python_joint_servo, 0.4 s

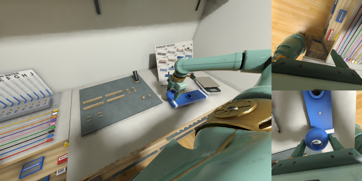R joints 38 100 -49 115 112 -81 -30, 343 -494 84, 0 -1 -100, -96 29 0, 74. L joints 102 76 -91 121 126 -110 -18, 408 355 161, 1 0 -100, 99 -15 1, 100. Torso joints 283. Base. Head -37 44. Camera 154 -49 522, 57 -43 -70, -60 -80 0
right.servo_j([0.661, 1.744, -0.848, 2.015, 1.959, -1.419, -0.529])
right.gripper.move(0.074)
left.servo_j([1.777, 1.332, -1.587, 2.116, 2.207, -1.921, -0.318])
left.gripper.move(0.100)
torso.move(0.283)
base.move(0.000, 0.000, 0.000)
head.move(-0.642, 0.771)

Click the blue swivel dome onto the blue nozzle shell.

right.servo_j([0.720, 1.921, -1.073, 1.855, 2.076, -1.217, -0.934])
right.gripper.move(0.065)
left.servo_j([1.781, 1.332, -1.586, 2.117, 2.211, -1.925, -0.315])
torso.move(0.282)
